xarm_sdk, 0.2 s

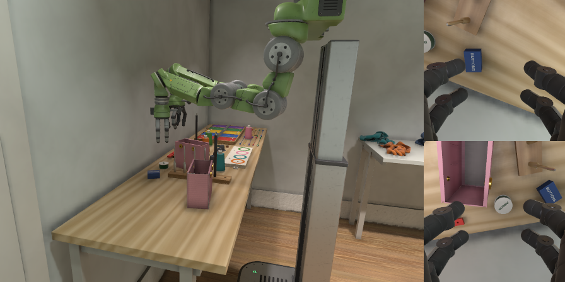R 584 -97 226, 0 0 -100, 18 98 0, 62, tips 18 -39 147, 18 39 147, -18 39 146, -18 -39 147. L 581 79 200, 0 1 -100, -41 91 1, 61, tips 18 39 146, 18 -39 146, -18 -38 146, -18 39 146. Base. Camera 92 1157 487, 23 -94 -25, -97 -24 2
right.set_servo_cartesian([584.0, -97.5, 226.3, 179.9, -0.1, 169.6])
right.set_gripper_position(415)
right.move_thumb(18.5, -38.8, 146.8)
right.move_index(18.4, 38.7, 146.9)
right.move_middle(-18.4, 38.8, 146.5)
right.move_ring(-18.4, -38.5, 146.5)
left.set_servo_cartesian([580.8, 79.4, 199.7, 179.5, 0.0, -155.9])
left.set_gripper_position(412)
left.move_thumb(18.0, 38.5, 146.3)
left.move_index(18.4, -38.6, 146.3)
left.move_middle(-18.4, -38.4, 146.3)
left.move_ring(-18.4, 39.0, 146.1)
base.move(0.0, 0.0, 0.0)

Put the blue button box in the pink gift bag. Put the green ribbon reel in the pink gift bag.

right.set_servo_cartesian([583.3, -96.8, 227.1, 180.1, 0.0, 169.6])
right.set_gripper_position(418)
right.move_thumb(18.5, -38.9, 146.8)
right.move_index(18.4, 39.2, 147.1)
right.move_middle(-18.4, 39.1, 146.5)
right.move_ring(-18.4, -38.9, 146.5)
left.set_servo_cartesian([580.2, 80.0, 200.3, 179.7, -0.1, -155.9])
left.set_gripper_position(415)
left.move_thumb(18.0, 38.8, 146.3)
left.move_index(18.4, -38.7, 146.4)
left.move_middle(-18.4, -38.8, 146.3)
left.move_ring(-18.4, 38.8, 146.2)
base.move(18.5, -13.9, -0.6)
